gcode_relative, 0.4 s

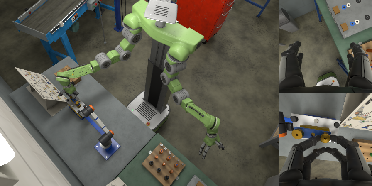R 633 -319 188, 0 0 -100, 16 -99 0, 22, tips 18 -19 146, 18 19 146, -18 6 142, -18 -6 142. L 269 719 261, 17 47 -87, 91 -42 -5, 126, tips 18 74 147, 18 -74 147, -18 -74 147, -18 74 147. Base. Camera 845 541 1505, -39 -32 -86, -68 73 4

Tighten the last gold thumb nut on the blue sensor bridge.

T1 G91 G1 X3.9 Y13.3 Z-0.4 A-0.1 B0.1 C-46.2 S6.1
T1 M100 (thumb) 0.0 1.3 -0.2
T1 M100 (ring) 0.0 0.9 -0.3
